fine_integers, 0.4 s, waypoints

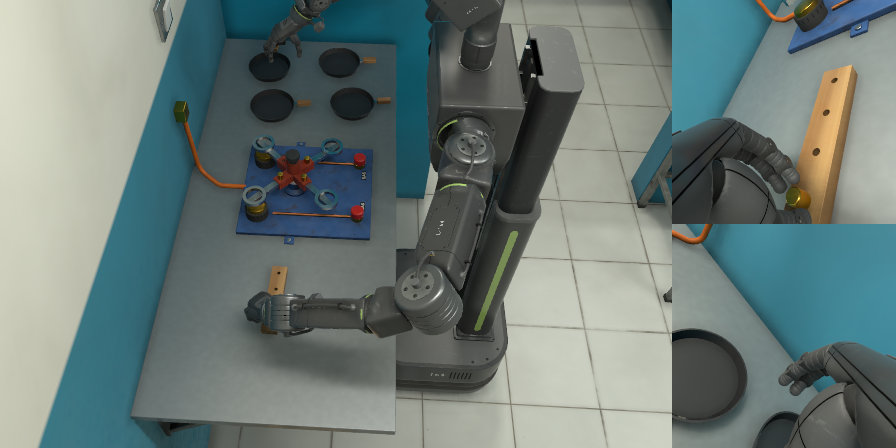R 502 -394 117, 0 0 -100, 97 26 0, 68, tips 13 -1 105, 20 80 105, 5 80 105, -8 34 55, -18 33 50. L 461 389 27, 0 0 -100, -71 70 0, 20, tips 13 -22 104, 20 -54 106, 5 -56 105, -8 -33 56, -18 -33 50. Base. Camera 278 1040 1279, 3 -59 -81, -100 -6 0
50231,-39358,11736,19151,24876,51,6779,1280,-80,10453,1972,7956,10535,514,7962,10523,-824,3377,5532,-1770,3281,5044,46058,38950,2709,12060,-28991,-57,2021,1289,-2221,10439,1960,-5437,10552,505,-5568,10509,-835,-3335,5554,-1766,-3275,4993,0,0,0

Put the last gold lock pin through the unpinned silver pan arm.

50194,-39342,11757,19156,24883,58,6769,1291,-108,10449,1969,7974,10533,515,7932,10523,-825,3380,5511,-1749,3280,5058,45973,38957,1955,12072,-29005,-73,701,1295,-2813,10440,1968,-4507,10568,505,-4776,10515,-838,-3329,5551,-1764,-3268,5006,0,1,-1
